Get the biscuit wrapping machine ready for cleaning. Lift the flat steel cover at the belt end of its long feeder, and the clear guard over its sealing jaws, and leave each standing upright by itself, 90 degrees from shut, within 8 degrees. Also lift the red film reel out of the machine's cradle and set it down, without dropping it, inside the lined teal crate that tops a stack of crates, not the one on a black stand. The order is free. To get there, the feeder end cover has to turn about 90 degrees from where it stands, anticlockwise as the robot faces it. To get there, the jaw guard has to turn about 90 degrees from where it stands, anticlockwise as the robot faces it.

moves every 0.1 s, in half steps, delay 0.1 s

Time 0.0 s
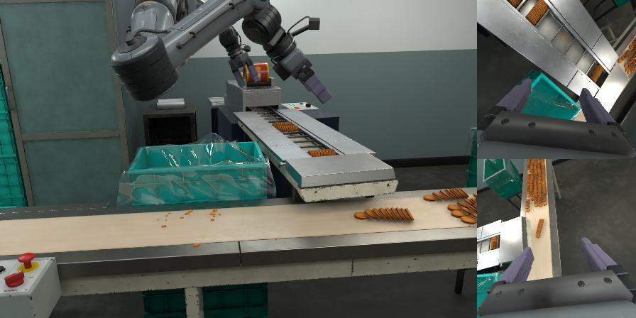C517 R551537499564574521515514402094e462515436 L510557716541591497559471425094e421448711

hold
E493490
E478467
E461444
E455434
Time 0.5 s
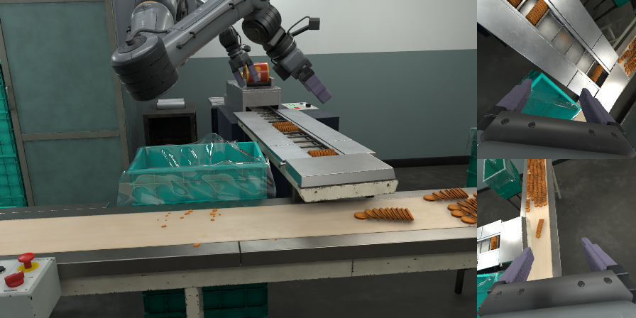C517 R551537499564574521515514402094e462515436 L510557716541591497559471425094e421448711

E464448
hold
hold
hold
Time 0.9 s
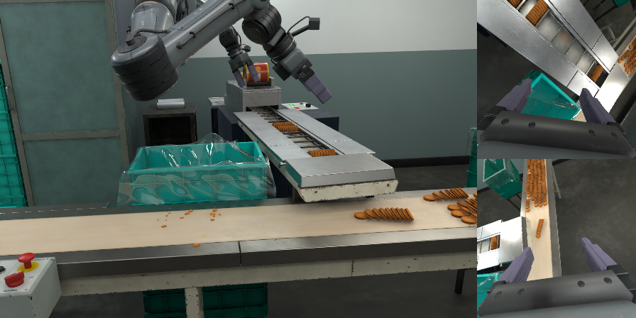C517 R551537499564574521515514402094e462515436 L510557716541591497559471425094e421448711

hold
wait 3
B499496500
B495488500
B490478500
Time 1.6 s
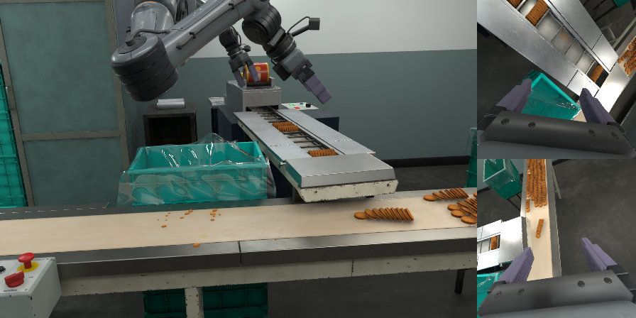C517 R550537497564574521515514402094e461515434 L510556715541591497559471425094e420448709

B486468500
B483459500
B480451500
B477445499
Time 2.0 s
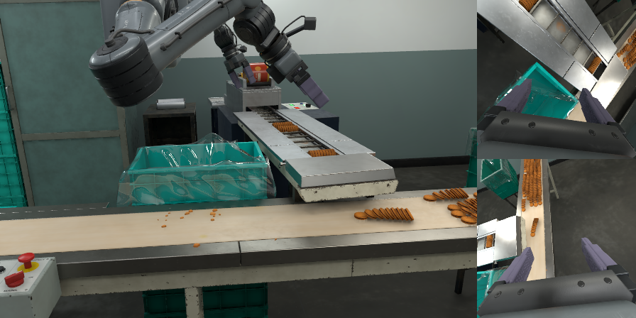C517 R545537479564574520515514402094e455515416 L504556696541591497559471425094e415448691

B475442499
B475441500
B475441500
B476443500
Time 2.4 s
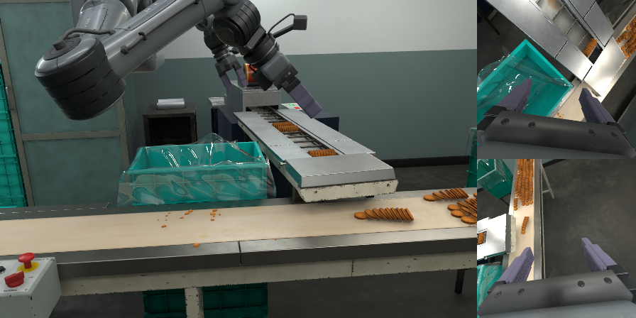C517 R536537451564574520515514402094e447515389 L496556669541591497559471425094e407448664

B478447500
B480454500
B483461499
B487469499
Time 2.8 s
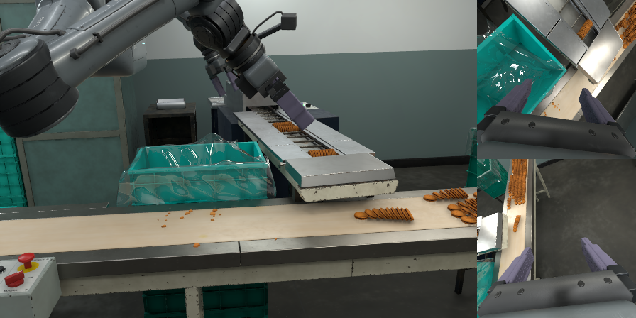C517 R529537429564574520515514402094e440515367 L489557647541591497559471425094e400448642

B492479500
B496490500
hold
hold
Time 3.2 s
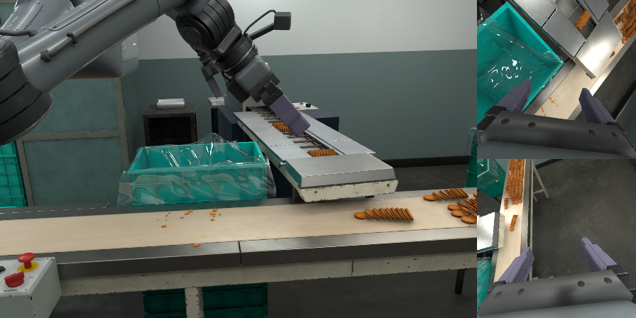C517 R527537423564574520515514402094e438515361 L487557641541591497559471424094e398448636

hold
hold
L501502499499498499500
L509510489496492493500
L519518477491486487500
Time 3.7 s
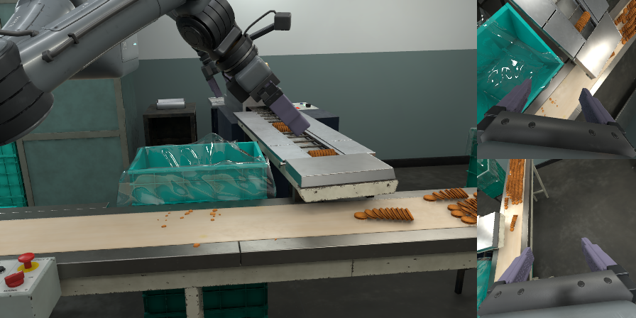C517 R527537423564574520515514402094e438515361 L488557641542590497559470425094e398449637

L526528469485482481500
L528534466485478478497
L529538463484478477500
L530540462484478477496
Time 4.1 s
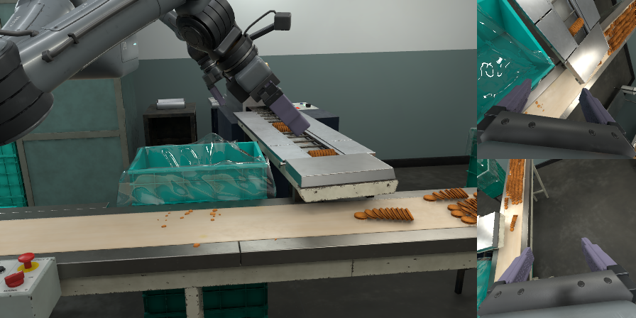C517 R527537423564574520515514402094e438515361 L493563634556583495564454439094e398456640

L530542465484478477500
L528544466484476477500
L530546467484476477500
L530550467484478477500
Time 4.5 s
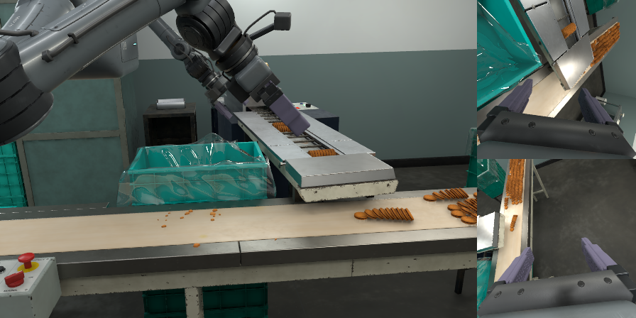C517 R527537423564574520515514402094e438515361 L499572627568573496564438454090e402465643

L528552466487478477500
L528554466487476477497
L528558466484476477500
L527560467484478477500
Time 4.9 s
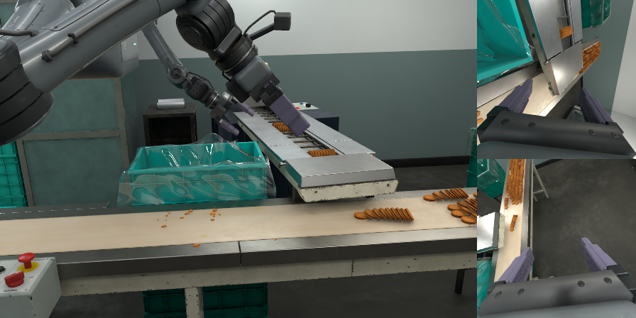C517 R527537423564574520515514402094e438515361 L506585618581558503557421476090e414489647

L527562467484478477500
L528564469484476477500
L527568470485476478500
L524564470485478478500
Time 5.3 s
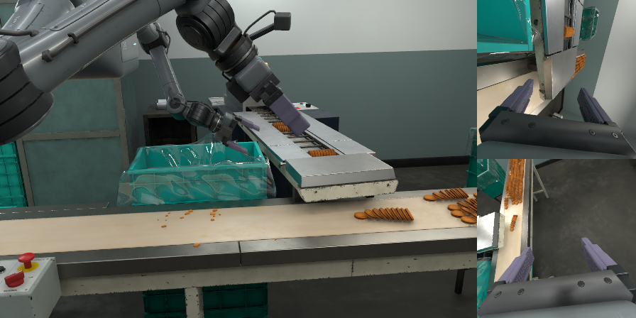C517 R527537423564574520515514402094e438515361 L512599611589544511545411495087e424514642

L518548475489484483500
L512532486495488488497
L507516496497494494500
L503506497499498499500
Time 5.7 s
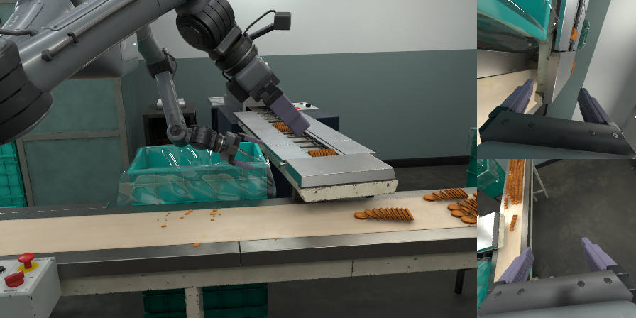C517 R527537423564574520515514402094e438515361 L516609607592535518534406506087e427529635

hold
L500502500
hold
hold
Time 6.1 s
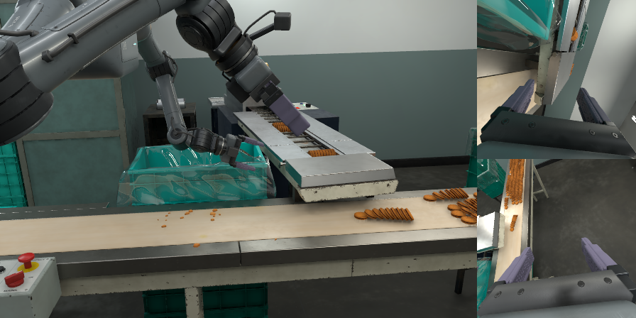C517 R527537423564574520515514402094e438515361 L516609607592534518534406507084e427529634

hold
hold
L512506492500500497497
L524512481502500493493
L540522466502500487500e530550459
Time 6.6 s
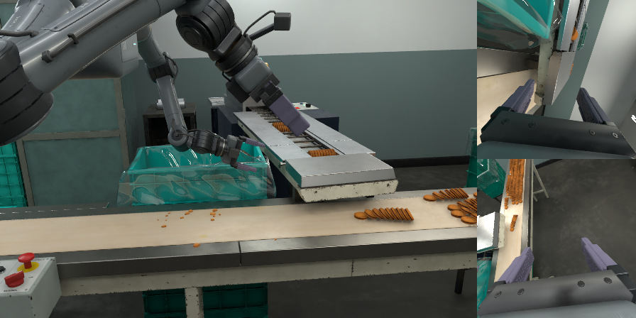C517 R527537423564574520515514402094e438515361 L519611605593532518531405506084e429532632

L551530458504500483486
L563532453504500483500
L563534453504500483496
L561530460502500485500
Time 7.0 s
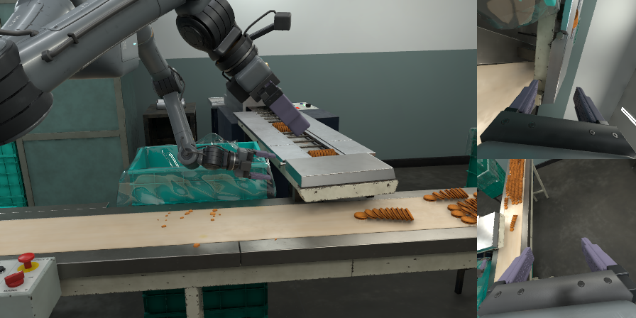C517 R527537423564574520515514402094e438515361 L532618595596519519519402504066e437547617

L559526470502500490500
L556518484502500496500
L551512497
L541506503
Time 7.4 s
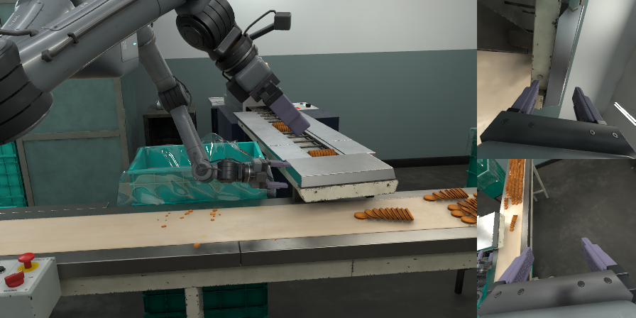C517 R527537423564574520515514402094e438515361 L544622591597514519514401503066e443553606

L534504504500500500497
L527504505500500500497
L522502504
L514500503500500500497
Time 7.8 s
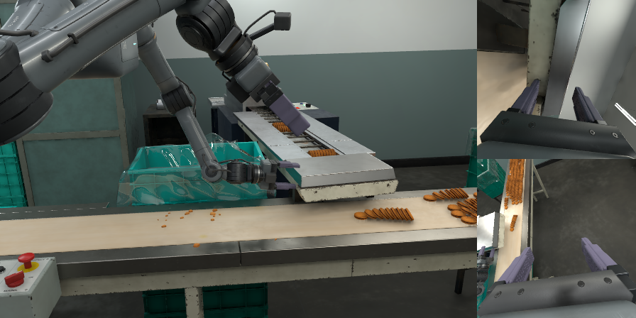C517 R527537423564574520515514402094e438515361 L550623592597514519514401503063e446554603

L504500502
hold
L499500499499500501460
L500500500500500500460
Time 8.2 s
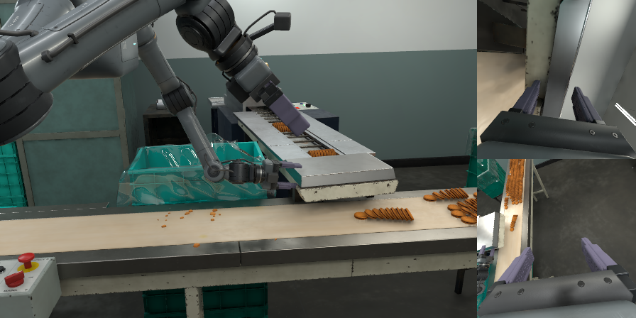C517 R527537423564574520515514402094e438515361 L551623592597514519514401503049e447554603

L500500503500500500460
L500500500500500500463
hold
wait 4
L500488500490500498500e503490519
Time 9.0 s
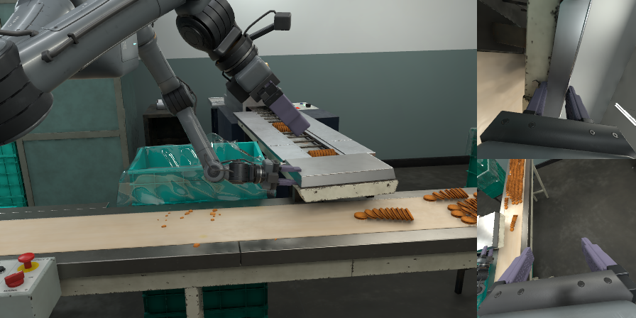C517 R527537423564574520515514402094e438515361 L551623592597514519513401503037e447554602

L500474500480500496500e500484530
L501462501469500496500
L500456503465500494500
L498454507464500493500
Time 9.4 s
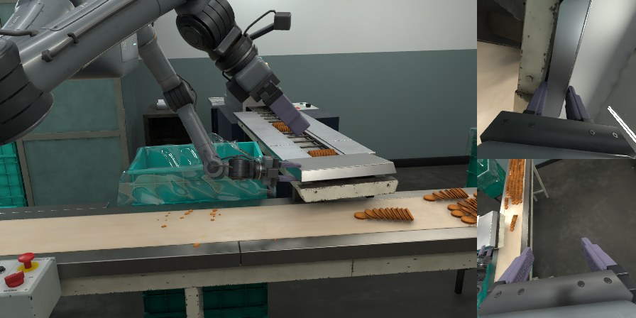C517 R527537423564574520515514402094e438515361 L551617592598513517510402519037e445550609

L498454510462500494500
L498454513462500494500
L498456515465500494500
L496458520465500494500
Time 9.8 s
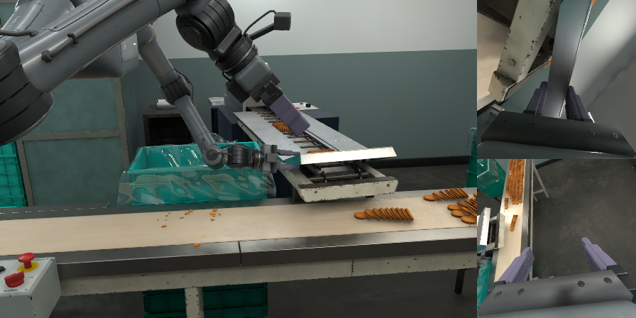C517 R527537423564574520515514402094e438515361 L550607594598512513505411545037e442545618

L496458522465500494500
L496460525465500494500e487470533
L496462528465500494500e487468533
L496464531464500493500
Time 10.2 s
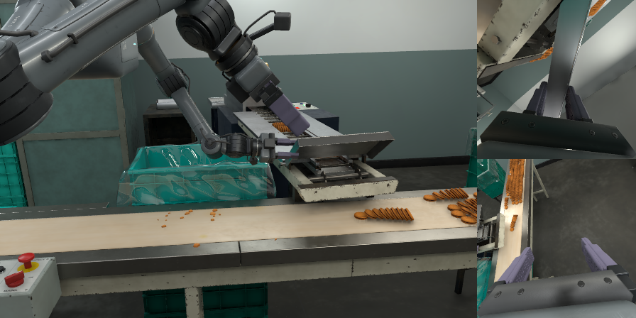C517 R527537423564574520515514402094e438515361 L549598599599510511500427568037e438539625

L494466532464502493500
L494468535465502494500
L494472535465502494500
L494474538466502493500
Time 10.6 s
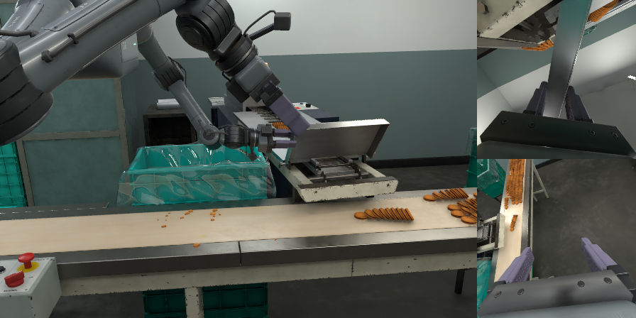C517 R527537423564574520515514402094e438515361 L548591606599507509496449586037e434534630

L493476539466502493500
L494478541465502494500
L492482542466502493500
L494484544466502493500
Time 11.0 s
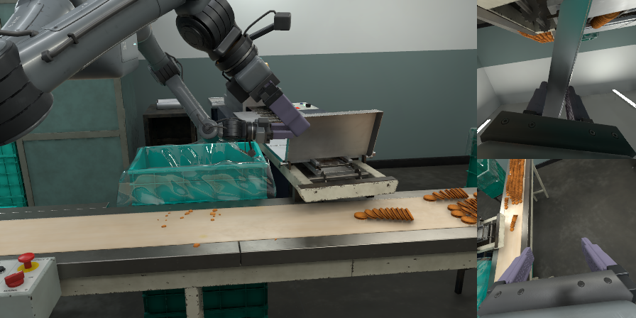C517 R527537423564574520515514402094e438515361 L546586615600504507494474596037e430530633

L492488542466502493500
L494492535473502495500
L496494525482502495500e501492504
L499496514492502497500
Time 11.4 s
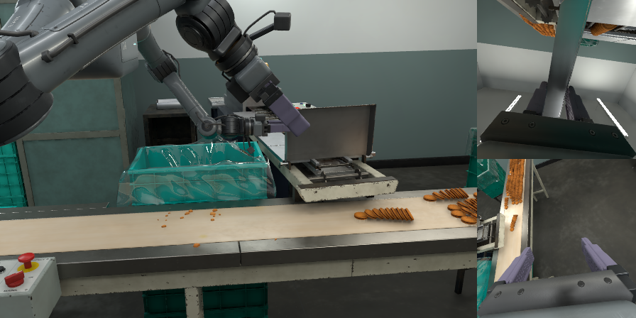C517 R527537423564574520515514402094e438515361 L544584623600501507493498600037e428528634

hold
hold
L501500501500500500500
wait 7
L500500500500500500521
hold
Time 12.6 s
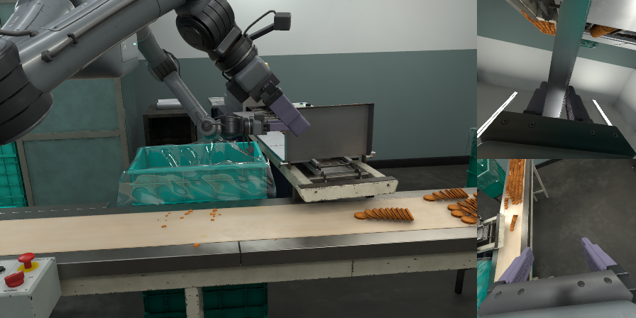C517 R527537423564574520515514402094e438515361 L544584624600500507493501600037e429528635

hold
hold
hold
L500500500
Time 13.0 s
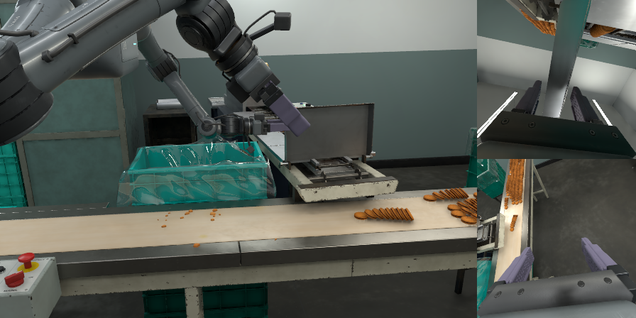C517 R527537423564574520515514402094e438515361 L544584624600500507493501600058e429528635

hold
L490494498
L473488495501502499503
L452476492
L433460488500500500510
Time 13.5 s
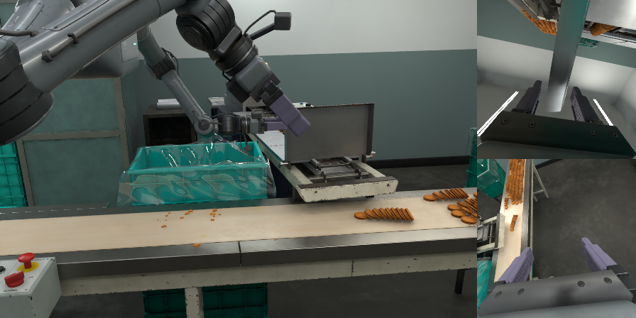C517 R527537423564574520515514402094e438515361 L540582624600500506494501600059e427527636

L428442490503500503500
L438428491507502502503
L465428491515506505500
L494440487525510510503
